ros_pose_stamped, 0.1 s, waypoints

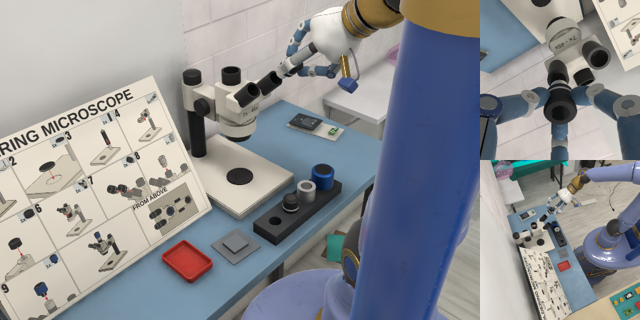R 439 -132 318, 70 21 -68, 42 64 64, 25, tips 0 -20 145, 18 10 145, -18 10 145. Base. Camera -187 339 678, 70 -40 -59, -51 -86 -2
pose: {position: {x: 0.4394, y: -0.1320, z: 0.3179}, orientation: {x: 0.340, y: 0.850, z: 0.250, w: 0.314}}
gripper: {position: 0.0248}
thumb: {thumb_x: 0.0000, thumb_y: -0.0201, thumb_z: 0.1445}
index: {index_x: 0.0177, index_y: 0.0101, index_z: 0.1449}
middle: {middle_x: -0.0181, middle_y: 0.0100, middle_z: 0.1445}
base: {forward: 0.0000, left: 0.0000, turn_left: 0.000}

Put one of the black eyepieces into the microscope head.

pose: {position: {x: 0.4448, y: -0.1312, z: 0.3113}, orientation: {x: 0.338, y: 0.851, z: 0.252, w: 0.313}}
gripper: {position: 0.0104}
thumb: {thumb_x: 0.0000, thumb_y: 0.0036, thumb_z: 0.1318}
index: {index_x: -0.0123, index_y: -0.0071, index_z: 0.1230}
middle: {middle_x: 0.0128, middle_y: -0.0061, middle_z: 0.1226}
base: {forward: -0.0002, left: 0.0005, turn_left: 0.000}
